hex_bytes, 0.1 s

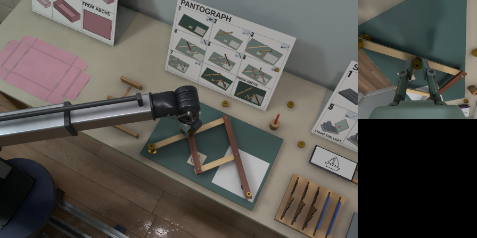R -23 1169 467, 0 100 0, 73 0 69, 22. Base. Camera 1239, -5 92 40, 100 5 0

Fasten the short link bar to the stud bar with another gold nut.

8017F98008027FFADCFFF800800800
